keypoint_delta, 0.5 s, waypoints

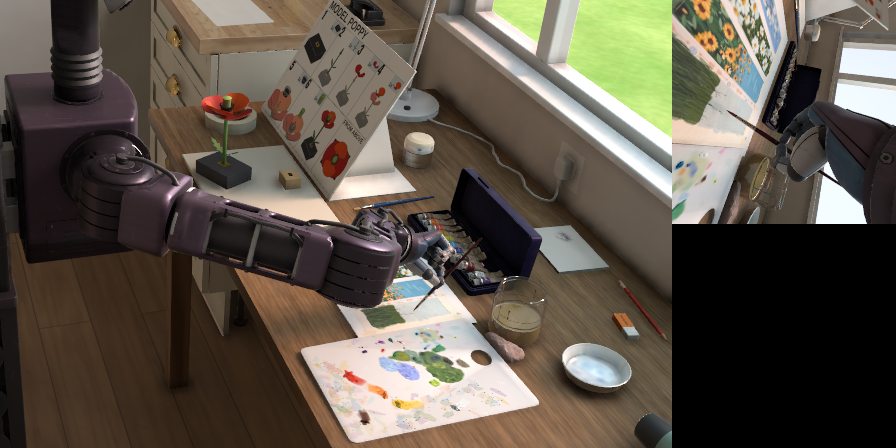R 270 917 1388, 76 64 -11, 15 -1 99, 0, tips 15 31 91, 16 45 91, 6 37 58, -8 35 51, -18 34 46. Base. Camera 992, 5 51 86, 100 -10 0

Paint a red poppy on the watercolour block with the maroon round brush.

R500496500500499496501499504t499502498i501497498m500500501r500500500l500500500 B500500500
